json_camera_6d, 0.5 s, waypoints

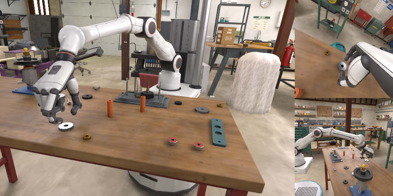R -268 71 641, 8 95 32, -29 33 -90, 29, tips 23 31 156, 23 102 157, 9 62 106, -14 57 94, -30 55 85. Base. Camera 334, 5 -94 -35
{"arm": {"position": [-0.268, 0.071, 0.641], "rotation": [0.953, 0.017, -0.304, -0.293, 0.326, -0.899], "gripper": 0.029, "thumb": [0.023, 0.031, 0.156], "index": [0.023, 0.102, 0.157], "middle": [0.009, 0.062, 0.106], "ring": [-0.014, 0.057, 0.094], "little": [-0.030, 0.055, 0.085]}, "base": [0.000, 0.000, 0.000]}

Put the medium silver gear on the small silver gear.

{"arm": {"position": [-0.272, 0.104, 0.644], "rotation": [0.952, 0.017, -0.304, -0.293, 0.323, -0.900], "gripper": 0.029, "thumb": [0.023, 0.031, 0.156], "index": [0.023, 0.102, 0.158], "middle": [0.009, 0.062, 0.106], "ring": [-0.014, 0.057, 0.094], "little": [-0.030, 0.055, 0.085]}, "base": [0.000, 0.000, 0.000]}
